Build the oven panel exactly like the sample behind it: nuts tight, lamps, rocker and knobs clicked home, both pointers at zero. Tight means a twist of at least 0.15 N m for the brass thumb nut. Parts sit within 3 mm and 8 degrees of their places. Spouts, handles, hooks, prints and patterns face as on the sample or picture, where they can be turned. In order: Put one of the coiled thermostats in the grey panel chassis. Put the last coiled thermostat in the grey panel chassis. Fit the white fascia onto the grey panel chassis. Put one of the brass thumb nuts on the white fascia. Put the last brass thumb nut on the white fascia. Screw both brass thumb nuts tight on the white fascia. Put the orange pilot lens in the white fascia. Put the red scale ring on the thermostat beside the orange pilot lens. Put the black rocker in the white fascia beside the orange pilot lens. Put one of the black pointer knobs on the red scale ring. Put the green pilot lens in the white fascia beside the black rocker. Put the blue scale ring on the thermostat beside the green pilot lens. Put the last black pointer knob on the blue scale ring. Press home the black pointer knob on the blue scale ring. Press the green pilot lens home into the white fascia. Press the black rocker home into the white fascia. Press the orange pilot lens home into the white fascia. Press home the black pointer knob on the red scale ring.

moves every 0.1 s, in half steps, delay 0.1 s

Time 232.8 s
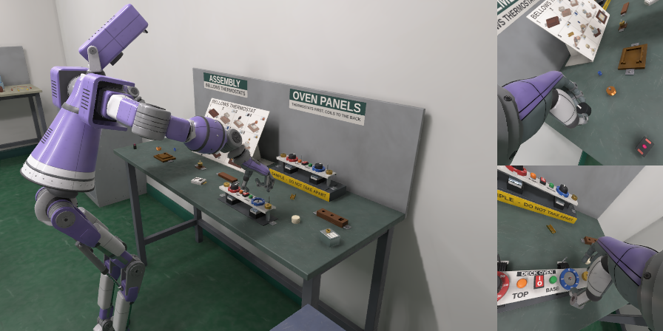C521 R508644554498600498600502509041t515509616i515585617m506544574r490540566e431567508 L365645761500600501400500509022t515472624i524435625m506434625r490459558e290571716

L433492445
L451500458r500499499
L468500474
L482500487
L492500494
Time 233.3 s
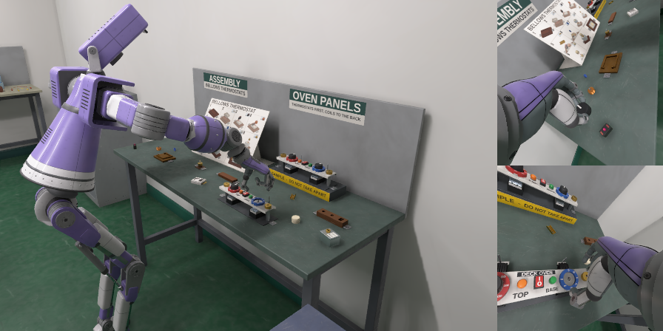C521 R508643554498600498600502510041t515509616i515585617m506544574r490540566e431567508 L349641748500600500400500509022t515472624i524435625m506435625r490457556e273569706

L497500497
hold
hold
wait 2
B500498500
B500495500
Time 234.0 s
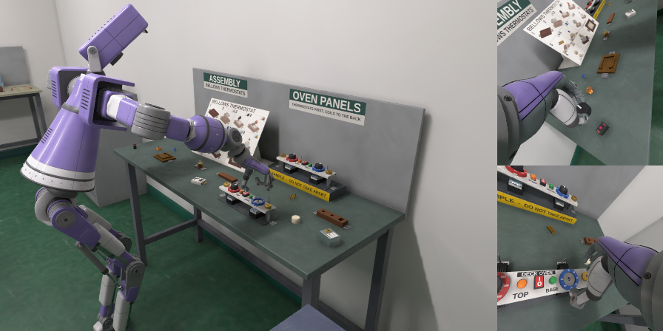C521 R508643555498600498600502510041t515509616i515585617m506544574r490540566e431567508 L348641747500600500400500509022t515472624i524435625m506435625r490457556e272569706

B500492500
B500490500
B500488500
B500486500
B500483500
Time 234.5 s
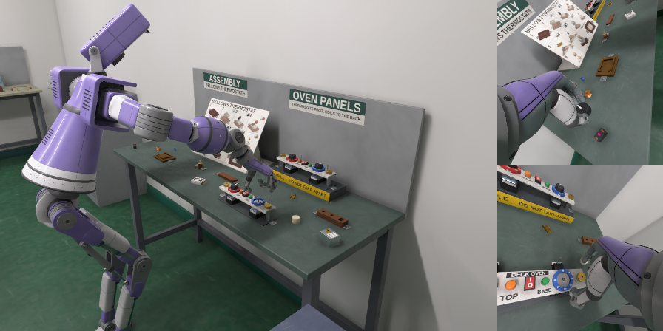C521 R511643551498600498600502510041t515509616i515585617m506544574r490540566e433567505 L351641743500600500400500509022t515472624i524435625m506435625r490457556e275569703

B500481500
B500478500
B500476499
B500474499
B500473500
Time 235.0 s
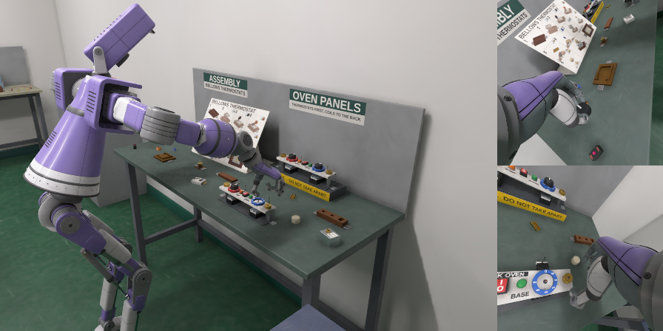C521 R518643542498600498600502509041t515509616i515585617m506544574r490540566e440567497 L358641735500600500400500509022t515472624i524435625m506435625r490457556e282569695

B500471500
B500468500
B500466500
B500465500
B500464499
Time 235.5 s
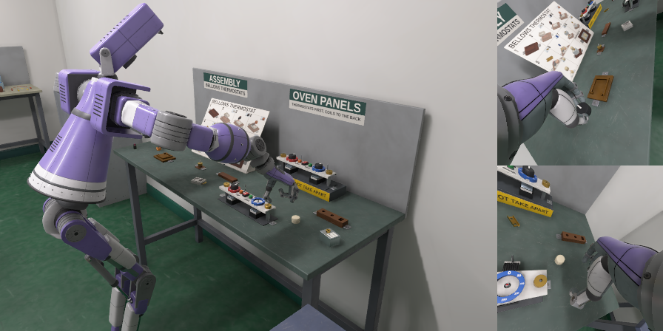C521 R529643530498600498600502509041t515509616i515585617m506544574r490540566e449567485 L368641722500600500400500509022t515472624i524435625m506435625r490457556e292569683

B501463499
B501462500
B500461500
B500459500
B500458499
